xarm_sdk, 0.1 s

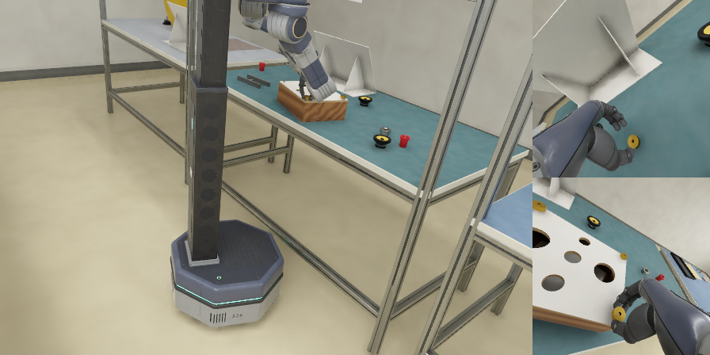R 349 155 935, 0 0 -100, 99 -17 0, 18, tips 15 30 124, 25 62 126, 6 63 125, -10 43 56, -22 41 51. L 543 595 876, 0 0 -100, -91 -42 0, 38, tips 15 -20 125, 24 -73 126, 6 -73 125, -10 -40 66, -21 -39 59. Base. Camera -398 -1528 1502, 30 83 -48, 95 -28 10
right.set_servo_cartesian([348.8, 155.1, 935.5, 179.8, -0.1, 80.4])
right.set_gripper_position(155)
right.move_thumb(14.5, 29.9, 124.5)
right.move_index(24.6, 61.8, 126.2)
right.move_middle(5.6, 63.1, 125.1)
right.move_ring(-9.8, 43.1, 55.6)
right.move_little(-21.7, 41.4, 50.9)
left.set_servo_cartesian([543.4, 594.7, 876.3, 180.0, 0.0, -65.3])
left.set_gripper_position(335)
left.move_thumb(15.3, -20.2, 124.5)
left.move_index(23.7, -72.8, 125.7)
left.move_middle(6.3, -73.2, 125.2)
left.move_ring(-9.8, -40.2, 66.0)
left.move_little(-21.5, -38.8, 59.4)
base.move(0.0, 0.0, 0.0)

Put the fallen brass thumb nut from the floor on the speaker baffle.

right.set_servo_cartesian([348.5, 155.6, 936.8, 179.7, 0.1, 80.5])
right.set_gripper_position(21)
right.move_thumb(17.5, 39.9, 122.5)
right.move_index(22.6, 54.8, 124.2)
right.move_middle(5.6, 59.1, 124.1)
right.move_ring(-9.9, 43.3, 55.2)
right.move_little(-21.0, 40.6, 51.4)
left.set_servo_cartesian([543.1, 595.2, 876.3, 180.0, 0.0, -65.3])
left.set_gripper_position(338)
left.move_thumb(15.2, -19.5, 124.6)
left.move_middle(6.3, -73.6, 125.2)
left.move_ring(-9.9, -40.7, 65.5)
left.move_little(-21.1, -39.2, 59.5)
base.move(-0.1, 0.0, 0.0)
